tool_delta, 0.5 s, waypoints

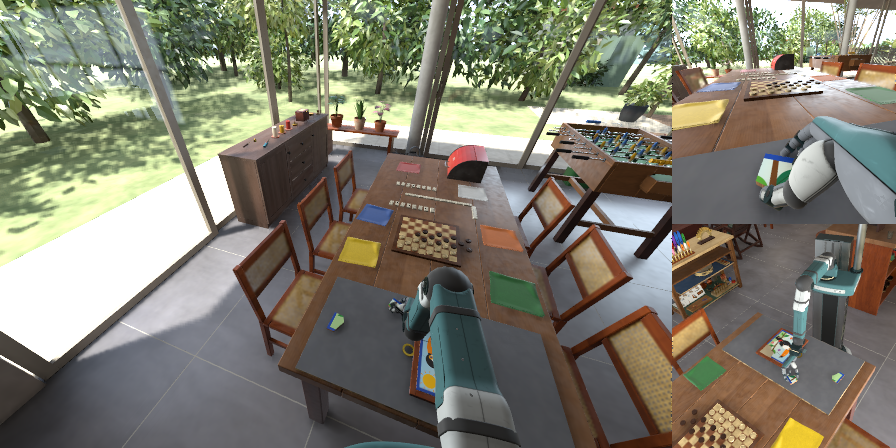R 265 929 636, -41 74 54, 79 -1 61, 31, tips 16 14 125, 15 77 126, 6 43 75. Base. Camera 1715, 0 61 80, 100 0 0

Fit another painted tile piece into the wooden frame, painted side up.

R501501501504488493483t500512498i501488498m500500495 B500500500
